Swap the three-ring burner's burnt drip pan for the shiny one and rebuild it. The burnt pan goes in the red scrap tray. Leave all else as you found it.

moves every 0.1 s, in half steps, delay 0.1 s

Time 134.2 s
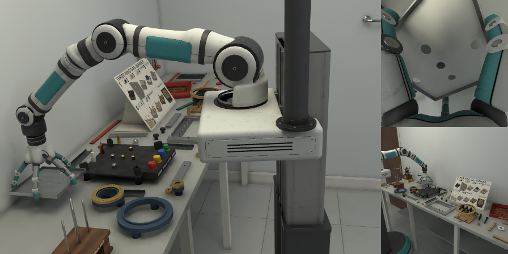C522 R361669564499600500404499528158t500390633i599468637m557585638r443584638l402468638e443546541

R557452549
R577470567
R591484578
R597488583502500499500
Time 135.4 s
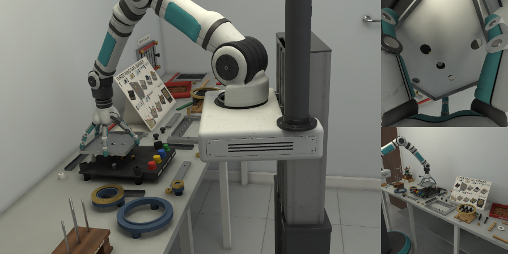C522 R413658609498600501404498527158t500389632i599468637m557585638r443584638l402468638e468521565

R516542511
R507548503
R502544499
R501532497
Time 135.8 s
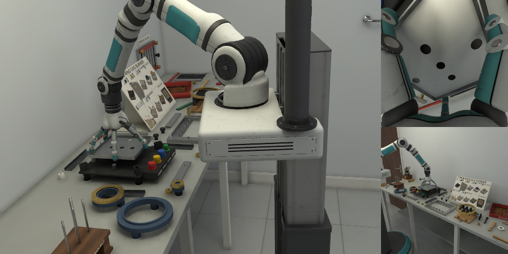C522 R416666612499600501404499527158t500389632i599468637m558585638r443584638l402467638e467526568

R501516497501500502500
Ri473508511m491472510r509472509
hold
hold
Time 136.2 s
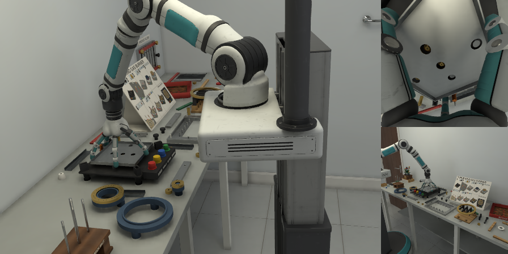C522 R416671612498600501404498527158t500389632i599468637m558585638r442584638l402467638e466529569

hold
hold
R501496497
Rt500526512m492472510r508472509
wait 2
R501498497
R501500497499500503500
R499504498
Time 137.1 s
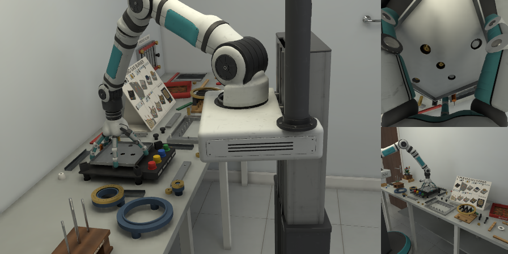C522 R416672611498600501404497527158t500389632i599467637m558585638r442584638l402467638e466529569

R502506499
R502506499t500527512m493473509r507473509
R502506499
R502506499
